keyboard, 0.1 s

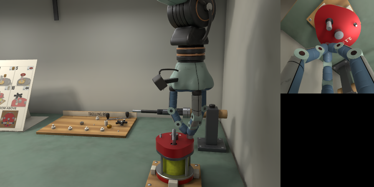R 107 183 497, 1 100 0, -12 0 99, 0, tips 0 -6 147, 8 5 147, -7 5 147. Base. Camera 309, 0 20 98, 100 3 0

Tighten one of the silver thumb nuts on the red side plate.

> e12 z6
